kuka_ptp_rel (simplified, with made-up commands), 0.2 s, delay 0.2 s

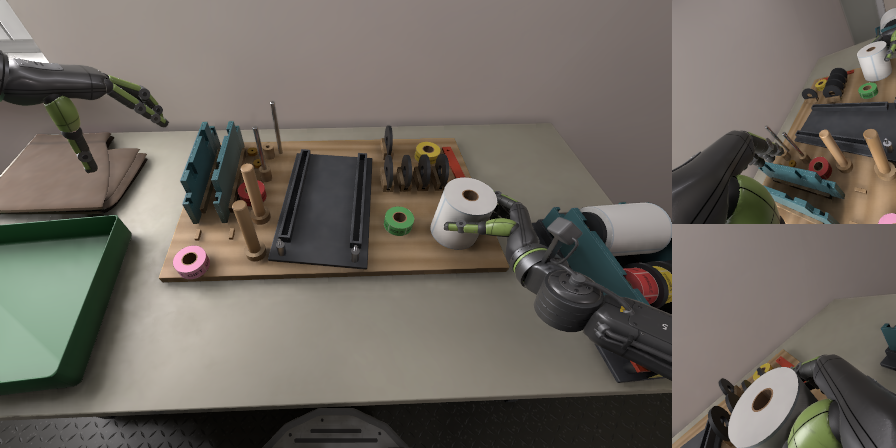R joints 13 69 -46 123 -29 -38 172, 491 -245 94, 65 69 -31, 73 -68 0, 96, tips 15 -12 123, 21 106 124, 4 106 125, -13 107 122, -28 104 102. L joints 54 64 -26 97 98 -79 -18, 488 311 250, 7 -18 -98, -70 69 -18, 96, tips 15 12 123, 21 -106 124, 4 -106 125, -13 -107 122, -28 -104 102. Torso joints 343. Base. Head 0 52. Camera 97 0 545, 62 0 -78, 0 -100 0

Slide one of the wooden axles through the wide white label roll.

R: PTP_REL {A1 -0.43, A2 -0.50, A3 0.49, A4 -0.37, A5 -0.08, A6 0.29, A7 -0.35}
L: PTP_REL {A1 -0.13, A2 0.02, A3 0.00, A4 0.03, A5 -0.01, A6 0.10, A7 -0.05}
